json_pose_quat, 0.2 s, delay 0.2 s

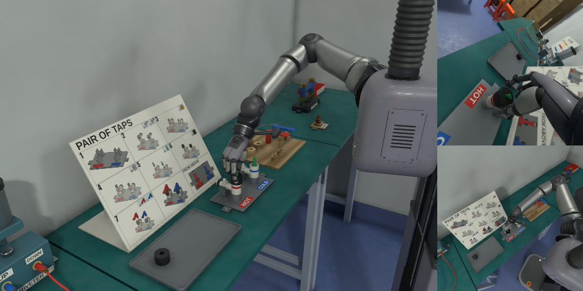R 426 -62 85, 1 -2 -100, 40 91 -1, 14, tips 1 21 105, 25 57 105, 6 38 58, -9 35 52. Base. Camera 228 861 639, 23 -87 -43, -97 -25 -3
{"arm": {"position": [0.426, -0.062, 0.085], "rotation": [0.008, 0.207, 0.978, -0.007], "gripper": 0.014, "thumb": [0.001, 0.021, 0.105], "index": [0.025, 0.057, 0.105], "middle": [0.006, 0.038, 0.058], "ring": [-0.009, 0.035, 0.052]}, "base": [0.000, 0.000, 0.000]}

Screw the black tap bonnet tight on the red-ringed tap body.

{"arm": {"position": [0.427, -0.062, 0.085], "gripper": 0.004, "thumb": [0.016, 0.028, 0.103], "index": [0.015, 0.049, 0.103], "middle": [0.006, 0.038, 0.059], "ring": [-0.009, 0.035, 0.053]}}
